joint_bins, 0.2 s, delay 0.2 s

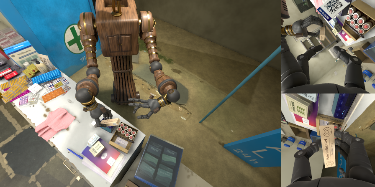R joints 60 -3 66 16 -105 -152, 765 -135 211, 32 31 -90, -91 36 -20, 31, tips 0 -25 145, 23 24 146, 0 24 147, -23 23 146. L joints 62 3 53 -116 93 85, 767 61 274, 19 -88 -44, 43 48 -77, 30, tips 0 24 145, 23 -103 129, 0 -23 147, -23 -102 129. Torso joints 789. Camera 1050 -2 978, -51 12 -85, 15 99 5

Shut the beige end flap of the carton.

130 133 126 120 126 175 33 128 128 128 128 128 128 128 128 128 128 128 128 128 132 133 131 132 131 59 128 128 128 128 128 128 128 128 128 128 128 128 128
